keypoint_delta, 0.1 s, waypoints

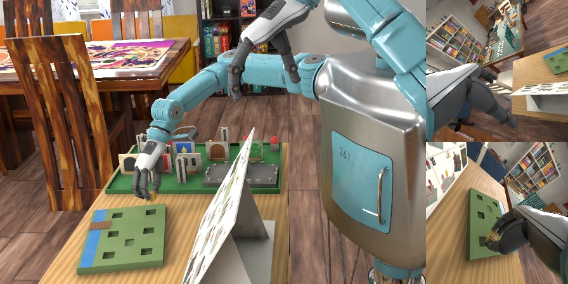R -219 655 1209, -7 100 -6, -54 -9 -84, 24, tips 15 28 124, 22 66 125, 4 66 125. L 67 260 828, 0 100 0, 90 0 44, 96, tips 15 12 123, 21 -106 124, 4 -106 125. Base. Camera 734, -3 40 92, 100 8 0

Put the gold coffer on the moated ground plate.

R488501460483498485512499504t501509497i500494499m500496499 L500499500500501500500501500 B500500500
